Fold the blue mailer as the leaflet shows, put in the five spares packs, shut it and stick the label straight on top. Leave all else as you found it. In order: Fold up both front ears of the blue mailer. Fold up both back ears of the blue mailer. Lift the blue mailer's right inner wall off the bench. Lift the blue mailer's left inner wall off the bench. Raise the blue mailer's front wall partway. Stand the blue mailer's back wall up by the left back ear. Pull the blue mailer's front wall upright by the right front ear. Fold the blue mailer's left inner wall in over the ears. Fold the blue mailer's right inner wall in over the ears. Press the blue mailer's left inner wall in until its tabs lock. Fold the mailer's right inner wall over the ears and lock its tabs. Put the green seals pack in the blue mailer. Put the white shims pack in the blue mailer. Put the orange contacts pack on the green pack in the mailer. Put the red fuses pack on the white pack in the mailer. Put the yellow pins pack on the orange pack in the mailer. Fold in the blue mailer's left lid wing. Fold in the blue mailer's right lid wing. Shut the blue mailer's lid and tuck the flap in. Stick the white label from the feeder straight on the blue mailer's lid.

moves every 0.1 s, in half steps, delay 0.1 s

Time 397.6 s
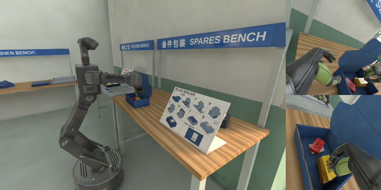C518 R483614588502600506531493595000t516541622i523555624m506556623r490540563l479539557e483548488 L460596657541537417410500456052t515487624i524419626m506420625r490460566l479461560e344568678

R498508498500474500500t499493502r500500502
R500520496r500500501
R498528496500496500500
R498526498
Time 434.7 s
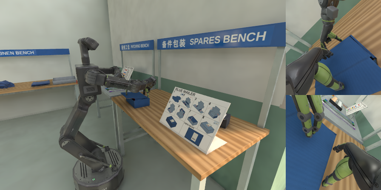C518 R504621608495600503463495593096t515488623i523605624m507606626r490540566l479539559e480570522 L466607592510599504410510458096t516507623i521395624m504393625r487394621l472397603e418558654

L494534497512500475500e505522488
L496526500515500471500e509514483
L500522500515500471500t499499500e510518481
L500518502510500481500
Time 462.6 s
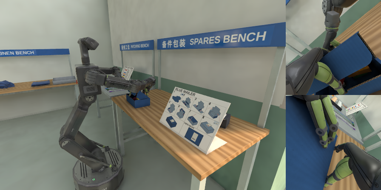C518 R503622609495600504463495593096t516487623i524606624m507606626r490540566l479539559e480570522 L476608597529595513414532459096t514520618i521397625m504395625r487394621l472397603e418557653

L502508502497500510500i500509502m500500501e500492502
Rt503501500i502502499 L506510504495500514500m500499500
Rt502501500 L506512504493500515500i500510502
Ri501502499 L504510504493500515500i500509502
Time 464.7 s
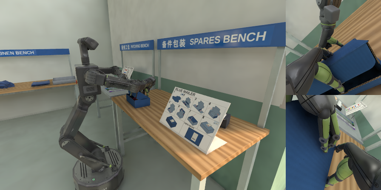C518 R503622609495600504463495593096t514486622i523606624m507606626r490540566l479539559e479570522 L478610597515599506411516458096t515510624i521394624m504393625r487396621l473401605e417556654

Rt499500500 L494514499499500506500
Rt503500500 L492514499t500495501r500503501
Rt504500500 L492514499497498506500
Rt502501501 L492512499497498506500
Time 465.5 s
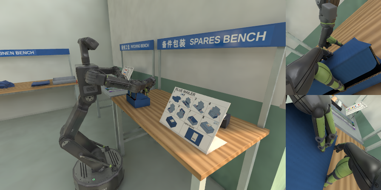C518 R503622609495600504463495593096t516487623i525606624m507606626r490540566l479539559e480570522 L476610597516598507411518459096t514511623i521395625m504393625r488398621l473401605e418557654

Ri500497501 Lt500494502m500504501
Ri501497501 Li500507502r500502501
Ri501496502
Ri500494502 L498508502497498506500
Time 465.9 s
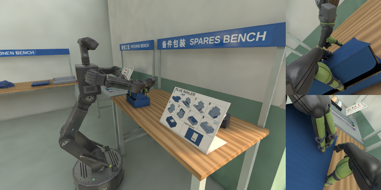C518 R503622609495600504463495593096t515488623i524604625m507606626r490540566l479539559e479570522 L476610597516598507411518459096t514510624i521395624m504393625r488398622l473401605e418557654

L500508504495498510500
Ri500494501 L502510504493500513500
L502512504493500515500
Rt501500500 L502518504492498517500
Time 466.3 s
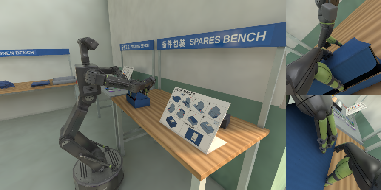C518 R503621609495600504463495593096t514488623i523600626m507606626r490540566l479539559e479570522 L477610597513599505410514458096t514510624i521395624m504393625r488397622l473401605e417556654

Ri502495502 L500522504492498519500e500500500
Ri502494502 L498524502492500517500t501492502i500506502m500503501r500501500
Ri503496501 L498524502493500515500
Rt503499500i503497501
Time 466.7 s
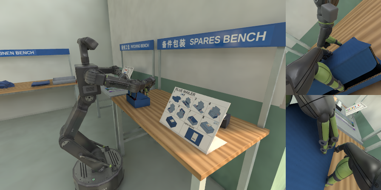C518 R503621610495600504463494593096t513488623i522598626m507606626r490540566l479539559e479570523 L477610597510599504410511458096t514509624i521393624m504392624r488396621l473401605e418555654

Ri503499500
Rt504500500i504499500
Ri504499500
Rt504500500i504502499
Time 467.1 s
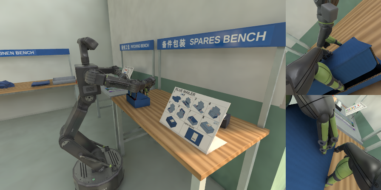C518 R503621610495600504463494593096t514488623i523598627m507606626r490540566l479539559e479570523 L477610597510599504410511458096t514509624i521393624m504392624r488396621l473401605e418555654

R513490483i504503499 L496522502495498514500r500503501
R541470463i504505498 L496520502497498510500
R557458441t503499500i504506498 L496518502499500506500
R554460426t499500500i500508498e515472461 L494514499500500504500
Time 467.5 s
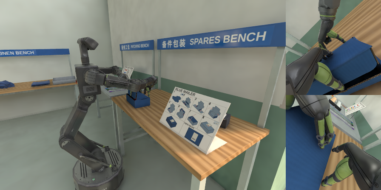C518 R510616603495600504463495593096t518488623i526599626m507606626r490540566l479539559e481567520 L477610597511599505410513458096t515509624i521393624m504392625r488396621l473401605e418556654

R537460417t498500500i498507498 L494510499498500504500
R515456415500500498500 L494508499498500504500r500502501
R493452415 Li500506502
R479448416500500496500t499500500
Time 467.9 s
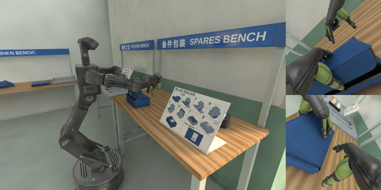C518 R515607585496600504463495593096t516488623i524606624m507606626r490540566l479539559e483564503 L477611597514599506410515458096t515509624i521394624m504392625r488396621l473401605e417556654

R462450423 Lr500501500
R448454431500500498500
R434460444e485482418
R424466455 Lr500502501
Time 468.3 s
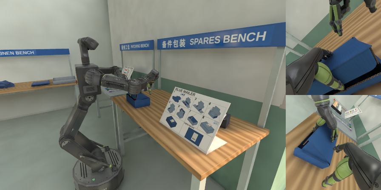C518 R507598571499600505463495593096t515488623i524606624m507606626r490540566l479539559e482562487 L477611597513599506410515458096t515509624i521394624m504392625r488396621l473401605e417556654

R426484468
R442510477
R459524484 Lr500501500
R473526490
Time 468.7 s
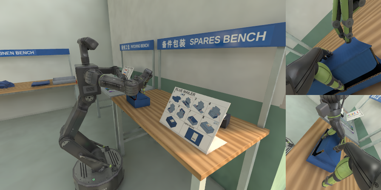C518 R493597564498600505463495593096t515488623i524606624m507606626r490540566l479539559e478560474 L477611597513599506410514458096t515509624i521394624m504392625r488396622l473401605e417556654

R480524494 L498508502497498508500t500494502
R484522495 L498510502495498510500
R486522495 L498510502495500510500
R486526497 L498508504495500510500t500492502
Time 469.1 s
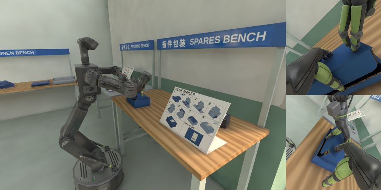C518 R489602563498600506463494593096t515488623i522607624m507606626r490540566l479539559e475563470 L476611597512599506410513458096t514511623i521393624m504391625r488395621l473401605e417556654

R486526499498498500500 L500508504495500512500
R490520497i502498501 Lt501492502r500502501
R492518495 Lt501490503i500507502
R492518495i502497501 Lm500506501
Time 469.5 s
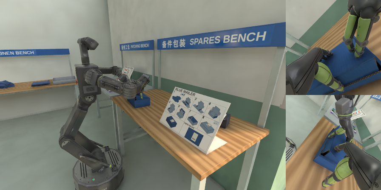C518 R488606562498600506463494593096t515488623i522608623m506607625r490540566l479539559e474564469 L477612597509599504410510458096t514511623i521394624m504391625r488396622l473401605e417556654

R492516497i503496502
Rm500499500 Lt501491503r500501500
R494508499i503495502 Lt501486503i500508502m500506501
Ri503495502
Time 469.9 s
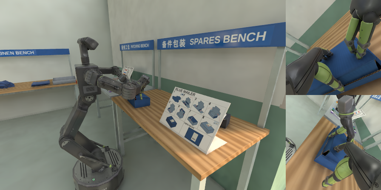C518 R487608562498600506463493593096t515488623i523607624m506607625r490540566l479539559e474565468 L476612597509600504410510458096t514512623i521395624m504392625r488397622l473401605e417556654

Lt501484504i500509503m500507501r500501500l500501500
Lt501492502i500505502
Lt501496501i500504501m500505500
hold
